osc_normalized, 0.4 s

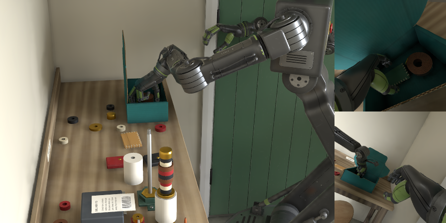R 377 -196 192, 53 48 -70, 65 30 70, 36, tips 15 21 124, 21 73 125, 4 72 125, -12 73 122, -27 75 109. L 560 90 41, 1 1 -100, -91 -42 -1, 70, tips 15 -4 124, 24 -89 125, 7 -89 125, -10 -40 66, -22 -39 59. Base. Camera -95 1810 933, 28 -85 -45, -95 -31 0

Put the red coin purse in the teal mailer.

[0.000, 0.000, 0.000, 0.000, 0.000, 0.000, 0.26, 0.000, 0.000, 0.000, 0.000, 0.000, 0.000, 0.000, 0.000, 0.000, 0.000, 0.000, 0.000, 0.000, 0.000, 0.000, -0.003, 0.006, 0.324, 0.000, 0.000, 0.000, -0.47, 0.000, 0.000, 0.000, 0.000, 0.000, 0.000, 0.000, 0.000, 0.000, 0.000, 0.000, 0.000, 0.000, 0.000, 0.000, 0.000, 0.000, 0.000]
